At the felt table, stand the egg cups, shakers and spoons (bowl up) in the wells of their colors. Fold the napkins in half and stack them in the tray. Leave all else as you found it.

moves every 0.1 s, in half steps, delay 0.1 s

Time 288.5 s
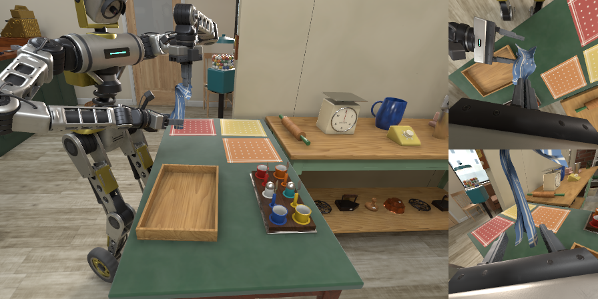C527 R454582474563526574576500435066e369549386 L466549470500600499564501577002e480509540

hold
hold
hold
R500500500500500500486
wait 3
R500500500500500500487
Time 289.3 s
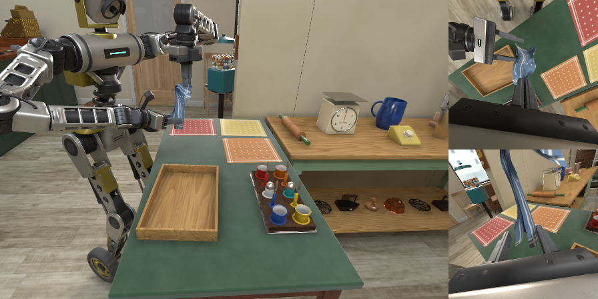C527 R454582474563526574576500435052e369548386 L466549470500600499564501577002e480509540

hold
hold
hold
R500500500500500500487
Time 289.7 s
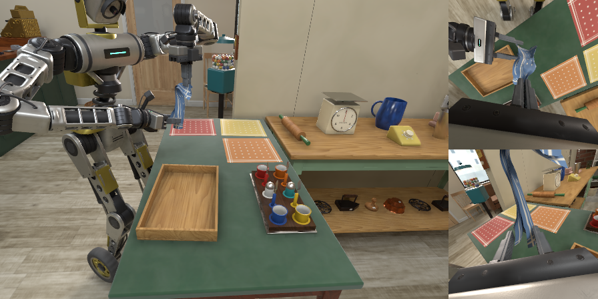C527 R454582474563526574576500435039e369549386 L466549470500600499564501577002e480509540

hold
hold
hold
hold
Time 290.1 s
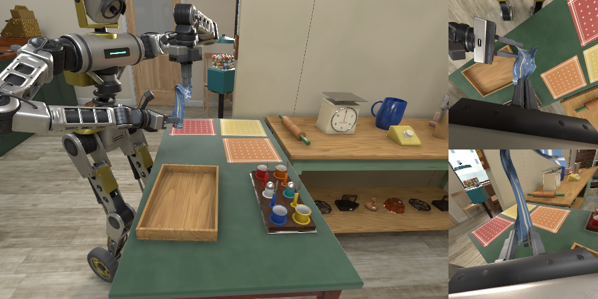C527 R454582474563526574576500435026e369549386 L466549470500600499564501577002e480509540

hold
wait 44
R500500500500500500490
R500500500500500500490
R500500500500500500490
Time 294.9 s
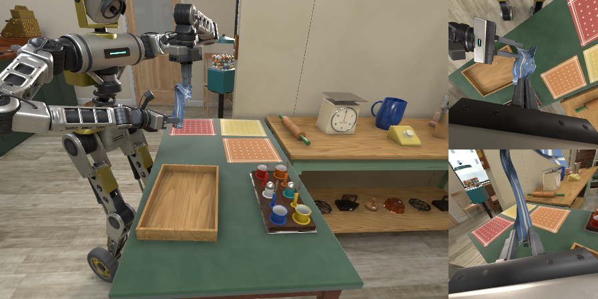C527 R454582474563526574576500435016e369549386 L466549470500600499564501577002e480509540

hold
R500500500500500500493
R500500500500500500493
R500500500500500500495
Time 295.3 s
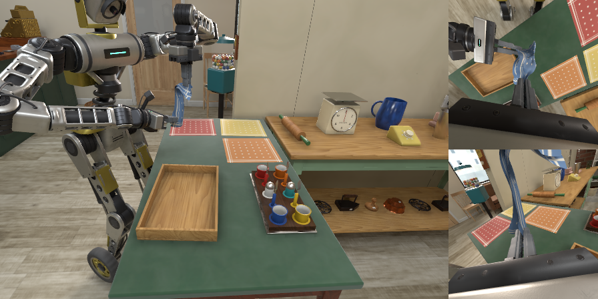C527 R454582474563526574576500435004e369549386 L466549470500600499564501577002e480509540

hold
hold
hold
hold
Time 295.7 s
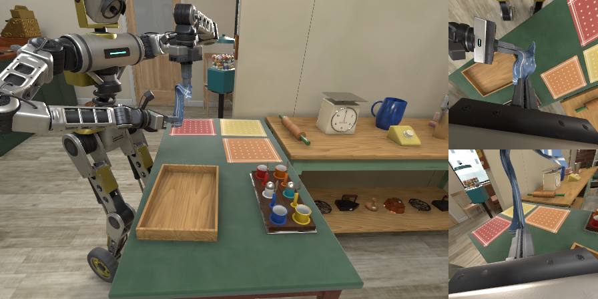C527 R454582474563526574576500435002e369549386 L466549470500600499564501577002e480509540

hold
hold
hold
hold
hold
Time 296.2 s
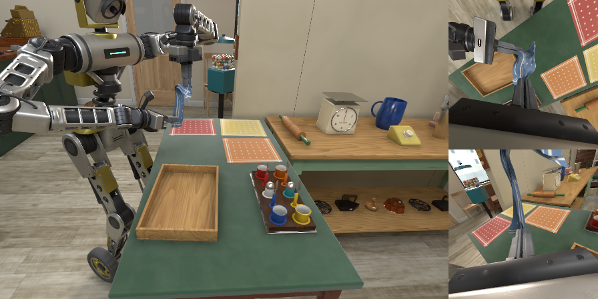C527 R454582474563526574576500435002e369549386 L466549470500600499564501577002e480509540

hold
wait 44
R500500496497500501500 L499500502500496500500
R499500493495498502500 L499500502500492500500
R500500491492496503500 L500502504500488500500
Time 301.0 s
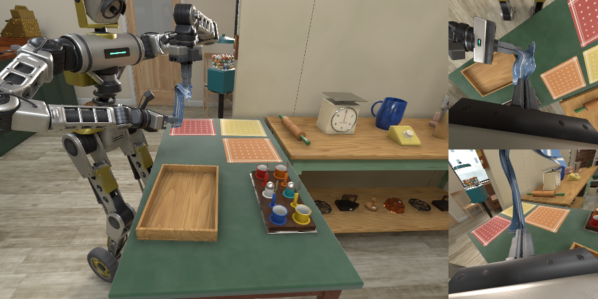C527 R454582473562527573576499435002e370548385 L466549471500600499562501578002e480509540

R498500488492496503500 L500502504500486500500
R499500487491496505500 L499502506500484500500
R498502484489496504500e508460492 L499500506500482500500
R498502484487496505500e509462495 L499502506500480500500
